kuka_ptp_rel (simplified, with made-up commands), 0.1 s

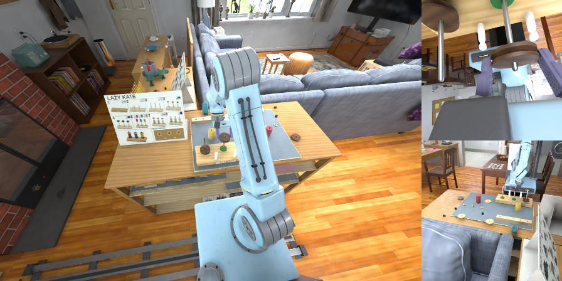R joints -14 37 -12 105 -15 85 -27, 461 48 160, -53 1 -85, -3 -100 0, 57. Torso joints 535. Base. Head -10 52. Camera 14 172 716, 61 -11 -79, -18 -98 0

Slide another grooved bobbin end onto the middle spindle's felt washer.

PTP_REL {A1 0.13, A2 1.61, A3 0.21, A4 0.42, A5 1.30, A6 -2.53, A7 0.58}
GRIP(47.7)
